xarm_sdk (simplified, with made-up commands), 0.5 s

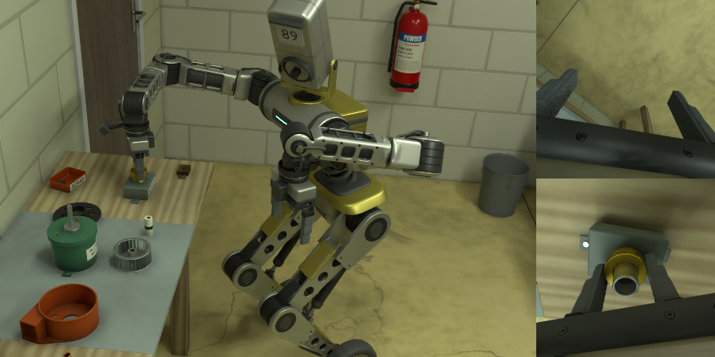R 476 -163 65, 0 0 -100, -21 -98 0, 45. L 331 400 185, 0 0 -100, 0 100 0, 110. Base. Camera 1035 1450 1028, -45 -74 -50, -87 50 5
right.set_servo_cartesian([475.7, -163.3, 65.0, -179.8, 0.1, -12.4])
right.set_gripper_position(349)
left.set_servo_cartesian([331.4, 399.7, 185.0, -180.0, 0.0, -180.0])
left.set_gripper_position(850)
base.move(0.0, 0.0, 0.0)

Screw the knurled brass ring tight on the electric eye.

right.set_servo_cartesian([475.5, -162.4, 64.8, -179.8, 0.1, -74.4])
right.set_gripper_position(271)
left.set_servo_cartesian([331.3, 400.0, 185.0, -180.0, 0.0, -180.0])
base.move(-0.1, 0.1, 0.0)
